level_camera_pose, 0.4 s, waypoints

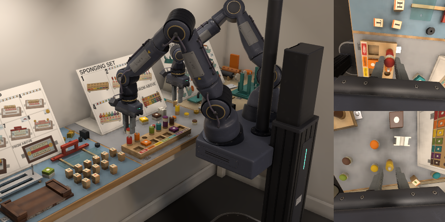R 56 760 1895, 0 100 0, -69 0 72, 29. L -142 747 1538, 0 100 0, -75 0 66, 24. Base. Camera 840, 0 40 92, 100 -1 0
R514690724500600500431500572029 L465687634500600500425500566024 B500500500

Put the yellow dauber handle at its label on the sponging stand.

R514691724500600500431500572029 L464687634500600500425500566000
